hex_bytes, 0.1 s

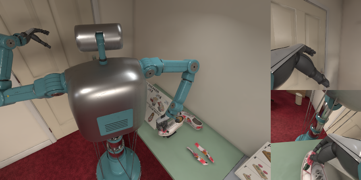R 217 914 610, 15 96 -24, -97 19 15, 4, tips 15 34 125, 15 62 125, 7 44 69. L -535 349 872, 61 59 53, 33 41 -85, 96, tips 15 12 123, 21 -106 124, 4 -106 125. Base. Camera 1038, 1 65 76, 100 -2 0

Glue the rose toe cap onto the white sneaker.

800800800800800800FFF800800800800800800800800800800800800800800800000800800800800800800800800800800800800
